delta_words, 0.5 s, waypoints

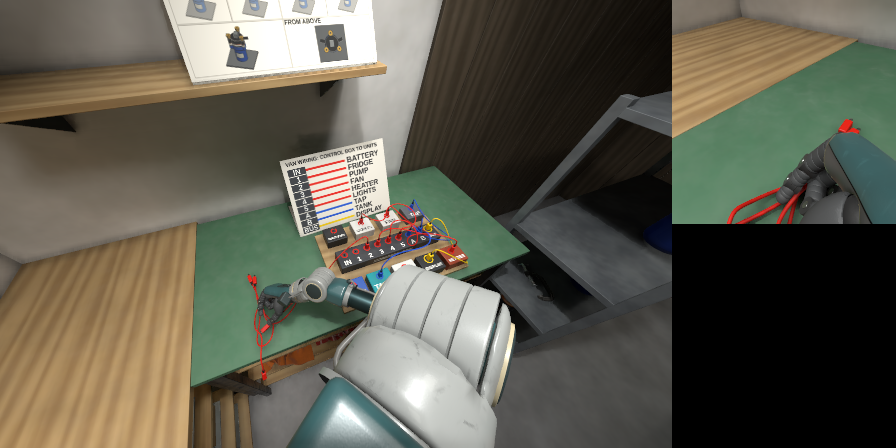R -211 687 229, -42 77 -49, -76 1 65, 13, tips 15 27 124, 15 67 125, 6 43 74, -10 40 66, -22 39 59. Base. Head -54 49. Camera 1522, 0 76 65, 100 0 0

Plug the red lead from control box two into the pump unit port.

R right 1 down 10 near 18 tipaway 6 cw 4 tipright 5 close 3t500503500i499497499m500500500r500500500l501500499 B500500500
